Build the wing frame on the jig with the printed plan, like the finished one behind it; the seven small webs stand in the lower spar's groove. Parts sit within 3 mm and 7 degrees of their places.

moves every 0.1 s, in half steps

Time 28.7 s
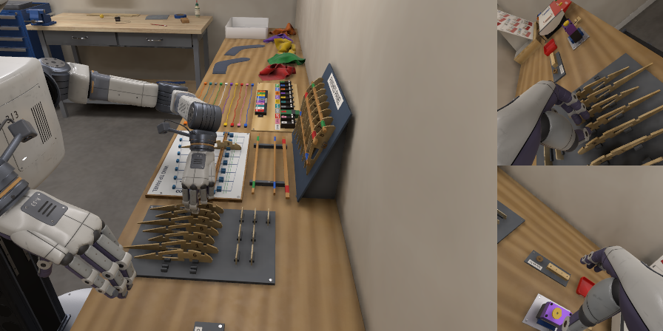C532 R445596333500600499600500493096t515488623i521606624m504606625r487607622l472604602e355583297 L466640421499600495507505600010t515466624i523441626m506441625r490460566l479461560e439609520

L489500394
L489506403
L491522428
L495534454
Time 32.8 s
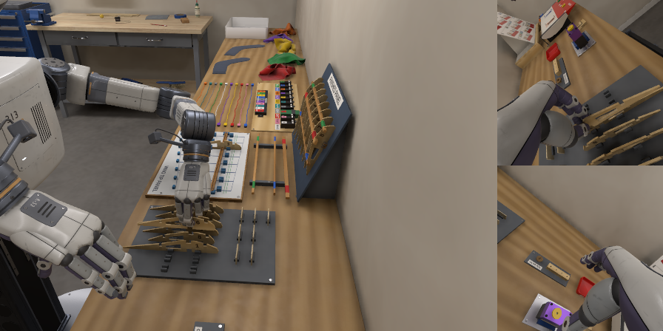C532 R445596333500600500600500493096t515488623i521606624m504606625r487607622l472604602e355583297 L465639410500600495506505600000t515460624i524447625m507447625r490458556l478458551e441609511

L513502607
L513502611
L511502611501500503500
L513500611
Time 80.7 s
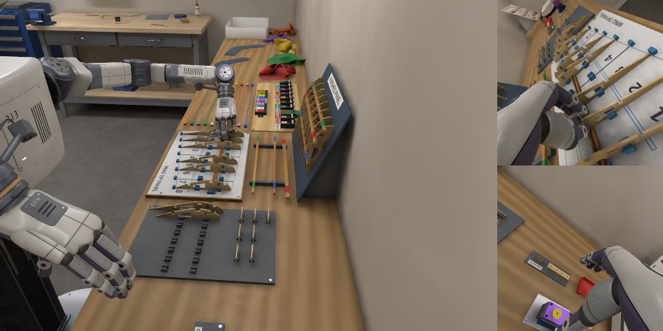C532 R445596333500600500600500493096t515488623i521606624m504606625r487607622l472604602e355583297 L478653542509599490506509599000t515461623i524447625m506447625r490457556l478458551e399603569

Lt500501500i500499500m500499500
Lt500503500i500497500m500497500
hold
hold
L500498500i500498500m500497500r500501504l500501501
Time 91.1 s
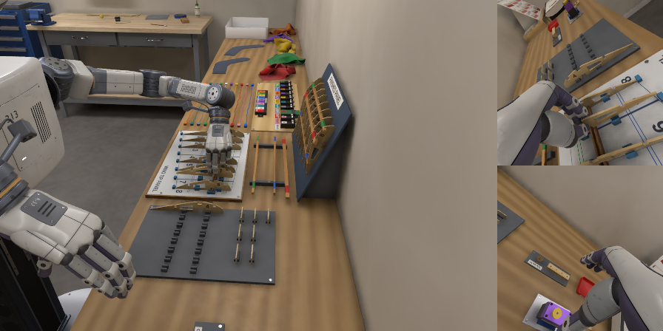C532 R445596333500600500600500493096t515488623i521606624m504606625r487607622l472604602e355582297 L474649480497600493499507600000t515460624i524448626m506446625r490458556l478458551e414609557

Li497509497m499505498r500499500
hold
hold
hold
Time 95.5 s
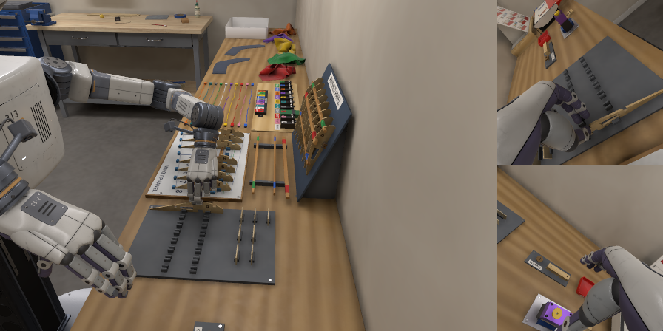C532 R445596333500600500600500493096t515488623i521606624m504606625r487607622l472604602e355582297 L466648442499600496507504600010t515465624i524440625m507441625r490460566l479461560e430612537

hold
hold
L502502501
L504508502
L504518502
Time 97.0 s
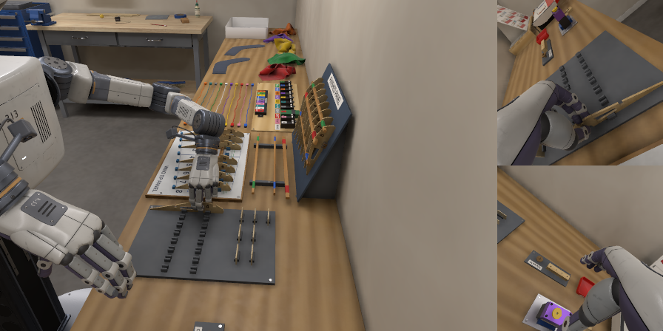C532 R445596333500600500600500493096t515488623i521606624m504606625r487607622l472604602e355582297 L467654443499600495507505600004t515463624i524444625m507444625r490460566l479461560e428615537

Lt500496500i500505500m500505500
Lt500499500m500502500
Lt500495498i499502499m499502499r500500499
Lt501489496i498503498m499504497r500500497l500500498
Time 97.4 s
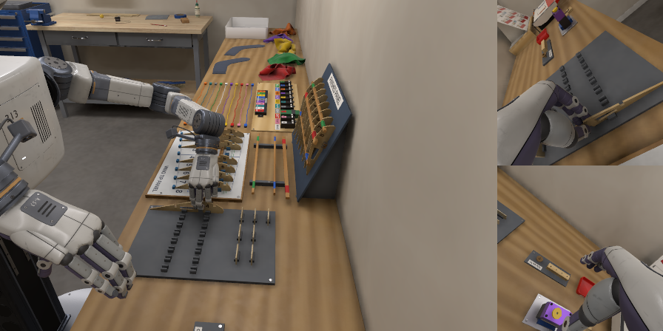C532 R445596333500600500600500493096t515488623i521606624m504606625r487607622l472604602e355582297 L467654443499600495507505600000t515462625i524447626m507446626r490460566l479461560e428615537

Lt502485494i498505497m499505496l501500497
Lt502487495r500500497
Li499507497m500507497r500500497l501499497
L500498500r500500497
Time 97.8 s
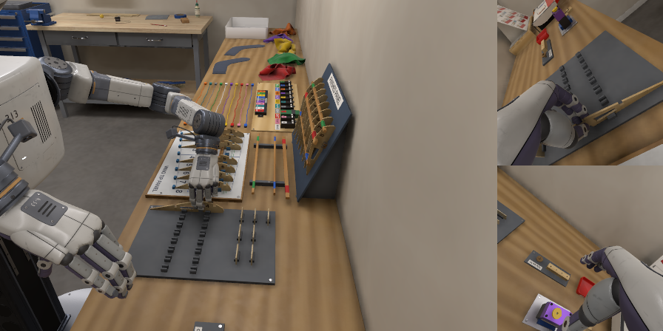C532 R445596333500600500600500493096t515488623i521606624m504606625r487607622l472604602e355582297 L467654443499600495507505600000t515459623i524446625m506446625r490460563l479461557e428615537

L500496500t501488496r500500497l500500498
L500492500r500500497l500500498
L500488500
L502474501i498506498r500499498l500499498
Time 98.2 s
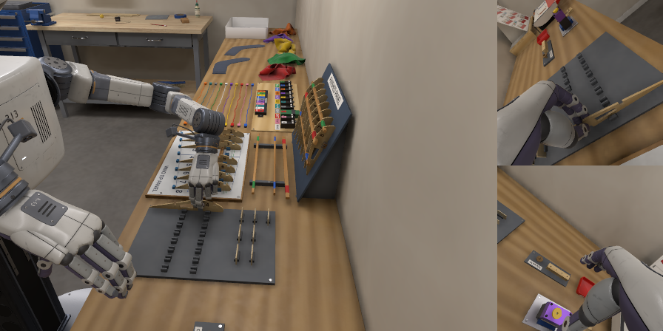C532 R445596333500600500600500493096t515488623i521606624m504606625r487607622l472604602e355582297 L467652443499600495507505600000t515460624i524447625m507447625r490460559l479460553e428614537

L500454500
L500444504
L502448514r499499499l500499499
L506462536
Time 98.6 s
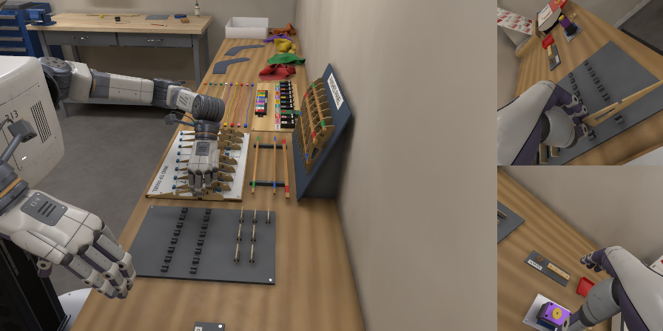C532 R445596333500600500600500493096t515488623i521606624m504606625r487607622l472604602e355582297 L467642444499600495507505600000t515460624i524446625m507447625r490459557l479459552e430610538

L508480559
L509494581r500499499e468488551
L511500595e460486559
L513500602e456486557
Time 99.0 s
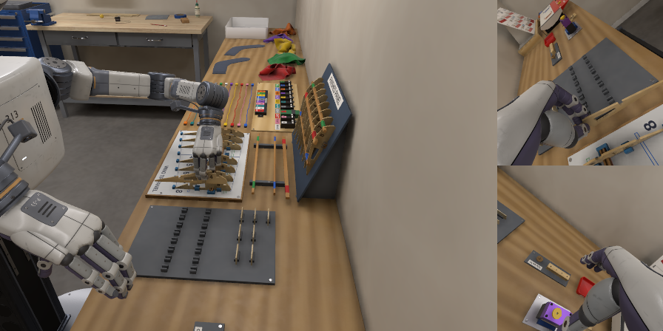C532 R445596333500600500600500493096t515488623i521606624m504606625r487607622l472604602e355582297 L469639457499600495507505600000t515460624i524446625m507447625r490458557l478458551e423607548

L512500604
L512500604
L514502605
L514500605
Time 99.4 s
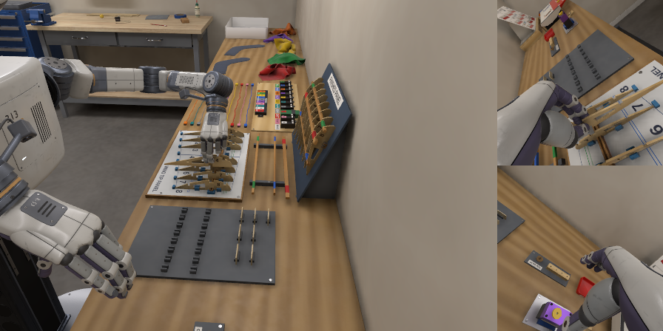C532 R445596333500600500600500493096t515488623i521606624m504606625r487607622l472604602e355582297 L472639482499600494507506600000t515460624i524446625m507447625r490458556l478458551e414605558

L512500604
L513500602e467482529
L513500601503500499500
L512502589
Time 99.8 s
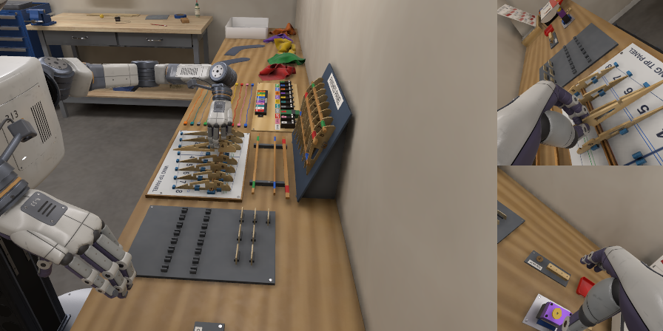C532 R445596333500600500600500493096t515488623i521606624m504606625r487607622l472604602e355582297 L474639502499600494507506600000t515460624i524446625m507447625r490458556l478458551e407602564

L510506575
L506518553
L503536528
L501542512
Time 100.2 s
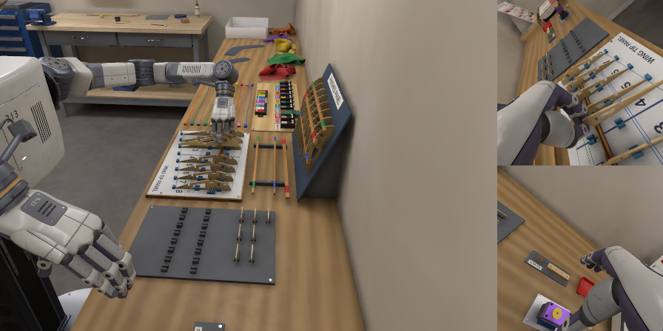C532 R445596333500600500600500493096t515488623i521606624m504606625r487607622l472604602e355582297 L475643516500600495507505600000t515460624i524446625m507447625r490458556l478458551e404602566

L501534503
L500520500
hold
hold
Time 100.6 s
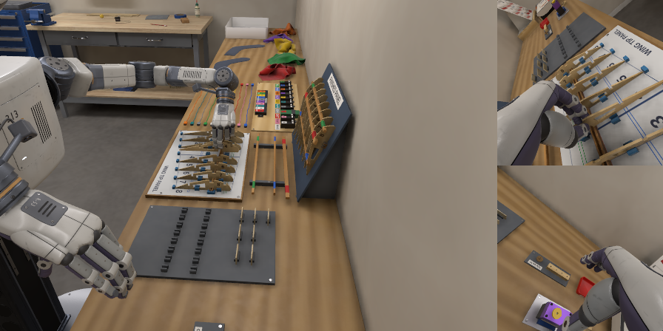C532 R445596333500600500600500493096t515488623i521606624m504606625r487607622l472604602e355582297 L476648517499600495507505600000t515460624i524446625m507447625r490458556l478458551e404604565

hold
L502502501
L504504502497502501500
L504508502
L502508501
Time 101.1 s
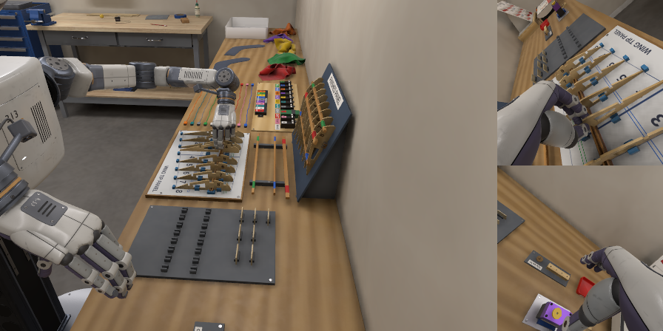C532 R445596333500600500600500493096t515488623i521606624m504606625r487607622l472604602e355582297 L476649517499600494508506600000t515460624i524446625m507447625r490458556l478458551e405604565

L500510500
L500510500
L500510500
L500510500
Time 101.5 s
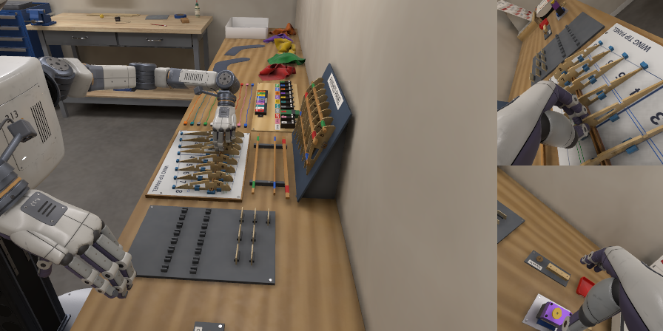C532 R445596333500600500600500493096t515488623i521606624m504606625r487607622l472604602e355582297 L476651517499600494508506600000t515460624i524446625m507447625r490458556l478458551e405605565

L500512500
L500510500
L500506500
hold
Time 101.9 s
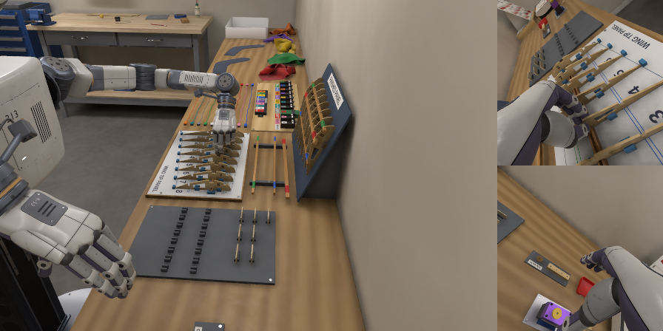C532 R445596333500600500600500493096t515488623i521606624m504606625r487607622l472604602e355582297 L476653517499600494508506600000t515460624i524446625m507447625r490458556l478458551e404606565

hold
Lt501491497i499504499m499505498r500499500
Lt500497499i500501499m500502499
Lt500501500i500499500m500499500r500501500
Lt500503500i500497500m500497500r500501500
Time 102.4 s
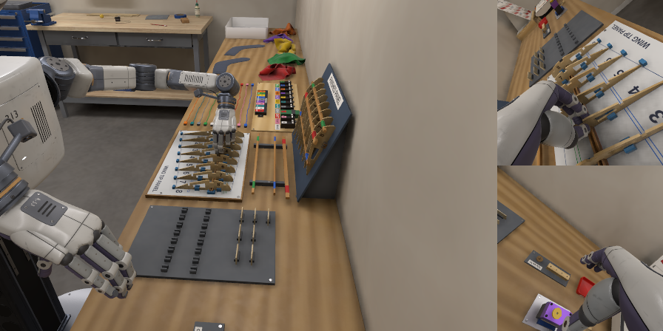C532 R445596333500600500600500493096t515488623i521606624m504606625r487607622l472604602e355582297 L476653517499600494508506600000t515461624i524445625m507446625r490458556l478458551e404606565

Lt500504500i500495500m500495500
Li500496500
Li500497500m500497500r500501502l500501502
Lt500502500r500501506l500501503
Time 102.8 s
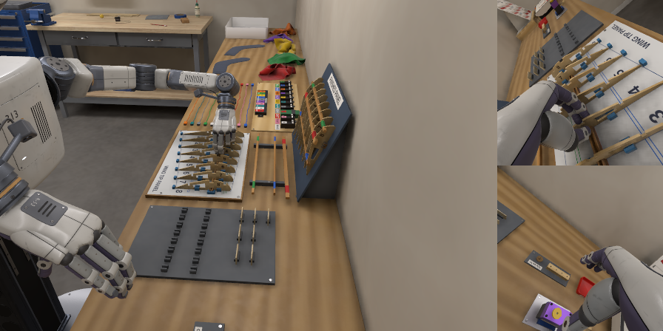C532 R445596333500600500600500493096t515488623i521606624m504606625r487607622l472604602e355582297 L476653517499600494508506600009t515465624i524441625m507441625r490459557l478459552e404606565

Ll501503504
L500492500l501501505
L500480500m499499500r500500502
L501460498500494500500r500500502l500500503
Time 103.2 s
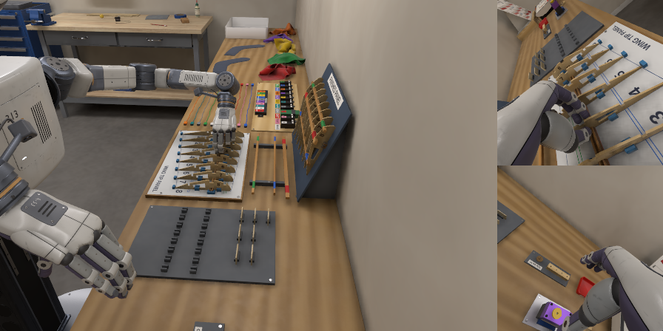C532 R445596333500600500600500493096t515488623i521606624m504606625r487607622l472604602e355582297 L476651517499600494508506600011t515466624i524440625m507440625r490459563l479461557e405605565

L503450499500488500500r500500502e493478510
L510454498500478500500r500500502e492474512
L516466494502468501500r500500502l500500501e491484509
L520478494502464501500e492490507
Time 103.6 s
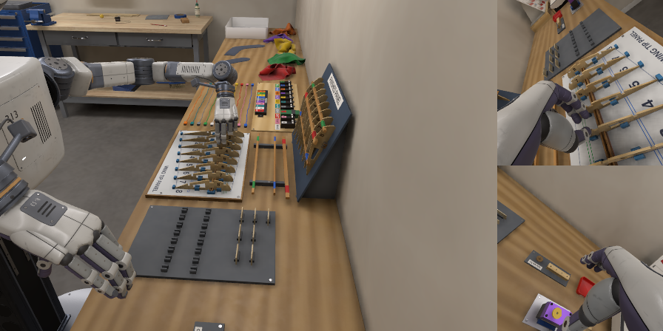C532 R445596333500600500600500493096t515488623i521606624m504606625r487607622l472604602e355582297 L478642516500600495492505600011t515466624i524440625m506440625r490460565l479461559e403601567

L524488491502464501500
L528494491500462500500
L528498491500462500500
L527500493502462501500
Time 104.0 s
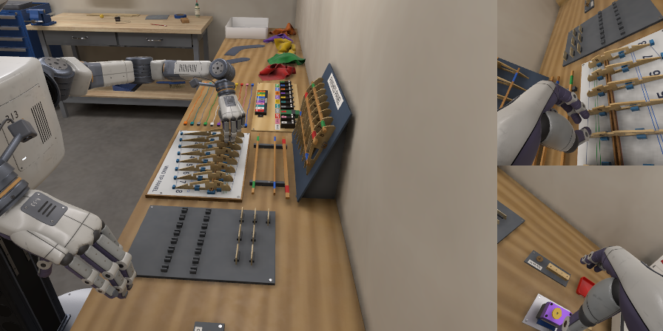C532 R445596333500600500600500493096t515488623i521606624m504606625r487607622l472604602e355583297 L484640515500600495465504594011t515466624i524440625m506440625r490460566l478461560e402600567

L528500491502462501500
L528500491500464500500
L528500491500464500500
L528500491502464501500
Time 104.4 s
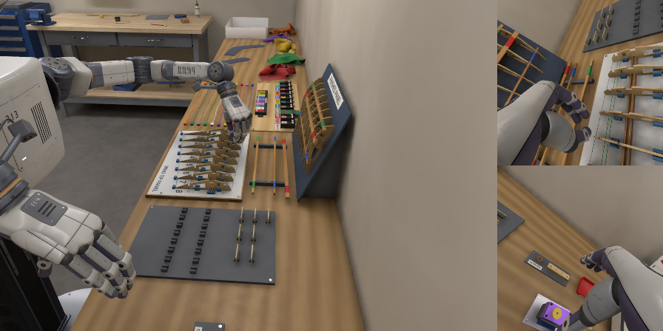C532 R445596333500600500600500493096t515488623i521606624m504606625r487607622l472604602e355583297 L490640513500600496441503581011t515466624i524440625m506440625r490460566l478461560e403600567

L528500491502462501500
L528500491502462501500
L528500491502462501500
L528498491503464499500
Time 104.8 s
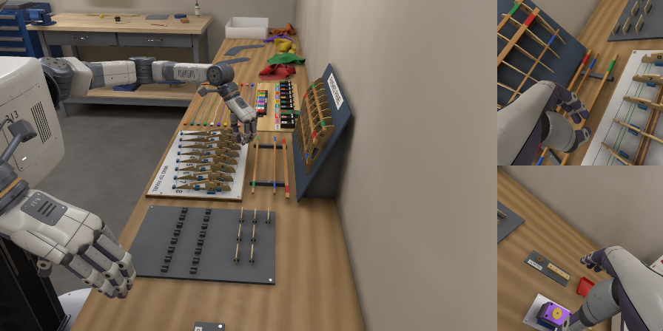C532 R445596333500600500600500493096t515488623i521606624m504606625r487607622l472604602e355583297 L496640511500600498421501561011t515466624i524440625m506440625r490460566l478461560e405600566

L529500489501464498500
L529502489500462500500e518494489
L528504491502462501500e522494486
L526506492502462501500e524502482
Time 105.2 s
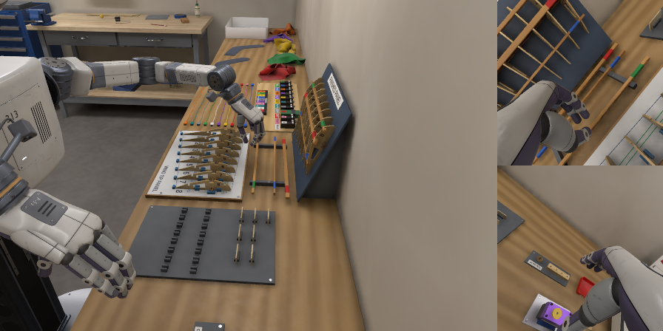C532 R445596333500600500600500493096t515488623i521606624m504606625r487607622l472604602e355582297 L502640509501600499407501538011t515466624i524440625m506440625r490460566l478461560e410599563

L523514493502464501500
L520522494502464501500
L516530494502466501500
L511530496500476500500
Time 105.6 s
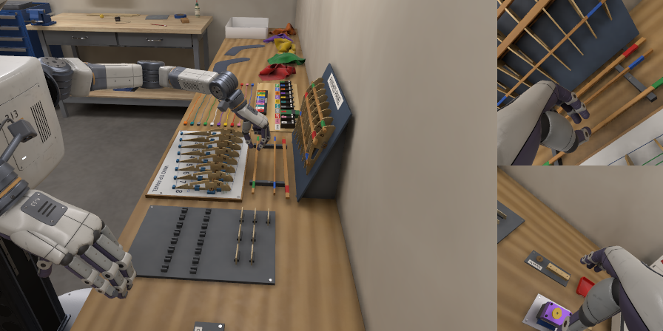C532 R445596333500600500600500493096t515488623i521606624m504606625r487607622l472604602e355582297 L506644508500600500401500515011t515466624i524440625m506440625r490460566l478461560e414602559

L503526499500488500500
L499516502
hold
hold
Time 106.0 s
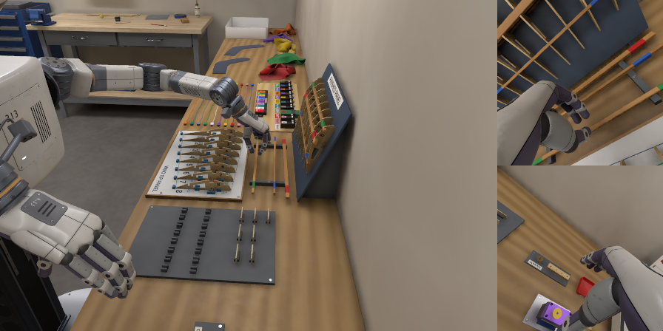C532 R445596333500600500600500493096t515488623i521606624m504606625r487607622l472604602e355582297 L507648508500600500400500507011t515466624i524440625m506440625r490460566l478461560e415603558

hold
L499506502
L498516504
L500530504
L500540504
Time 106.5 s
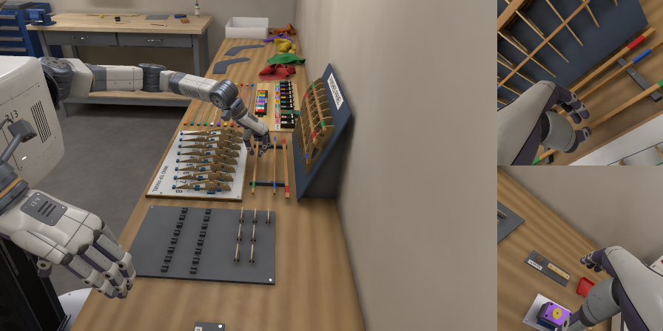C532 R445596333500600500600500493096t515488623i521606624m504606625r487607622l472604602e355582297 L507652508500600500400500507011t515466624i524440625m506440625r490460566l478461560e414605558

L499536502
L500522500
L500510500
hold
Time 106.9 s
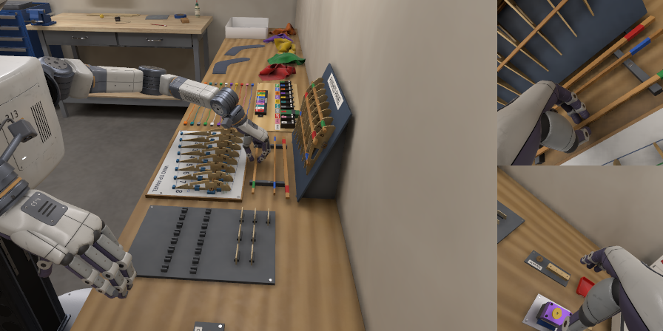C532 R445596333500600500600500493096t515488623i521606624m504606625r487607622l472604602e355582297 L507657509500600500400500507011t515466624i524440625m506440625r490460566l478461560e414607558

L500500500
hold
Lt500496500i500505500m500505500
hold
Li500505500m500505500
Lt501500500i500501500m500501500
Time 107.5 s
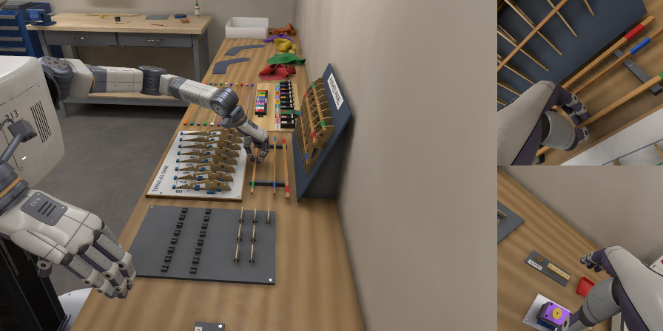C532 R445596333500600500600500493096t515488623i521606624m504606625r487607622l472604602e355582297 L507657509500600500400500507006t515464624i524444626m506444626r490460566l478461560e414607558

Lt501494498i499503499m500502499r500500499l501500499
Lt501488496i499505498m500504497r500500497l501500497
Lt501485495i499507497m500506497
Lt501487495r500500497l501500497
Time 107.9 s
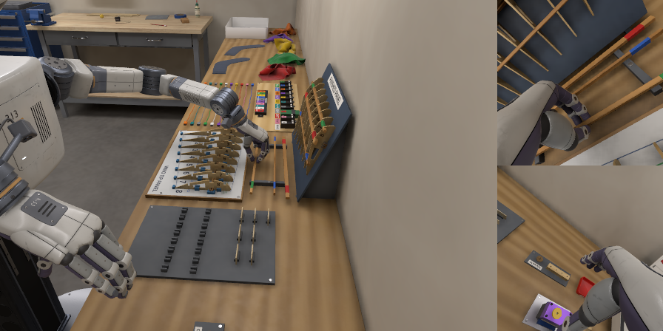C532 R445596333500600500600500493096t515488623i521606624m504606625r487607622l472604602e355582297 L507657509500600500400500507004t515463624i524445625m506444625r490460563l479461557e414607558

Lt501487495m500507497r500500497l501500497
L500498500
L500496500m499507497r500500497l500500498
L500488500
